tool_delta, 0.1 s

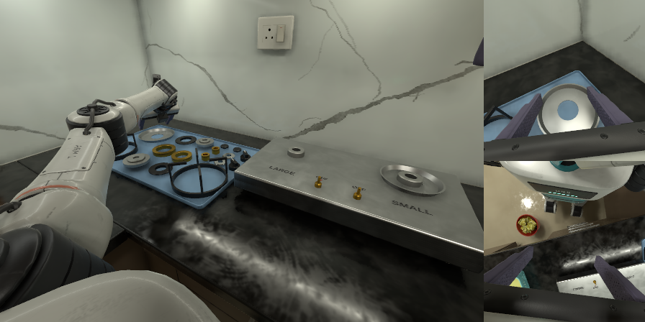R 173 -1 69, 0 100 0, -59 0 81, 128. L -355 290 848, -47 60 65, 81 0 59, 93. Base. Head 54 29. Camera 353, 0 48 88, 100 0 0

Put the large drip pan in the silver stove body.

L497501501 B500500500 E499500
